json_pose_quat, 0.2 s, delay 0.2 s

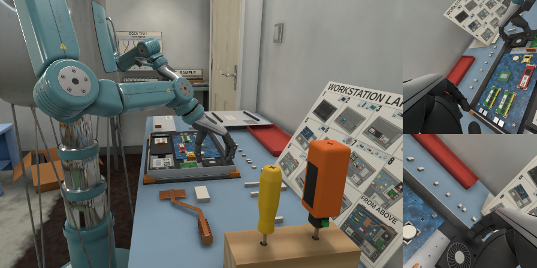R 422 -178 41, 0 0 -100, 100 -1 0, 68, tips 15 5 124, 21 88 125, 4 89 125. L 330 138 154, 0 0 -100, -91 42 0, 11, tips 18 -28 106, 17 -65 107, 6 -44 74. Base. Camera 267 -908 348, 15 94 -30, 99 -16 0
{"right": {"position": [0.422, -0.178, 0.041], "rotation": [0.002, 0.711, 0.704, -0.001], "gripper": 0.068, "thumb": [0.015, 0.005, 0.124], "index": [0.021, 0.088, 0.125], "middle": [0.004, 0.089, 0.125]}, "left": {"position": [0.330, 0.138, 0.154], "rotation": [0.001, 0.538, -0.843, 0.000], "gripper": 0.011, "thumb": [0.018, -0.028, 0.106], "index": [0.017, -0.065, 0.107], "middle": [0.006, -0.044, 0.074]}, "base": [0.000, 0.000, 0.000]}

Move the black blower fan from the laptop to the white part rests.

{"right": {"position": [0.422, -0.178, 0.029], "rotation": [0.003, 0.710, 0.704, 0.000]}, "left": {"position": [0.331, 0.138, 0.154], "gripper": 0.012, "thumb": [0.017, -0.028, 0.106]}}
